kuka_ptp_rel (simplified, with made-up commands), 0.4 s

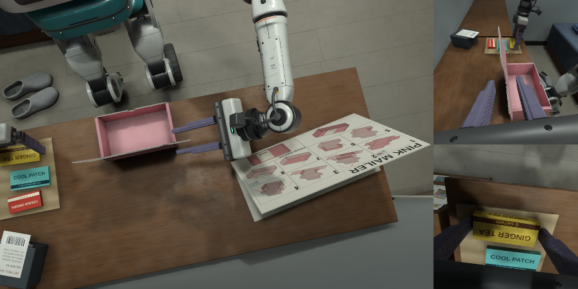R joints 82 72 -92 122 -106 79 -120, 410 -322 25, 17 -3 -99, 15 99 0, 128. L joints 103 39 -114 52 -12 87 -85, 556 168 227, -16 -85 -50, -98 9 16, 40. Torso joints 289. Camera 705 211 997, -15 5 -99, 29 96 0

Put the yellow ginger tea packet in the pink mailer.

R: PTP_REL {A1 -0.24, A2 -0.42, A3 -0.10, A4 -0.27, A5 -0.24, A6 -0.02, A7 0.67}
R: GRIP(122.0)
L: PTP_REL {A1 -0.02, A2 -0.03, A3 0.01, A4 -0.07, A5 0.01, A6 0.04, A7 -0.01}
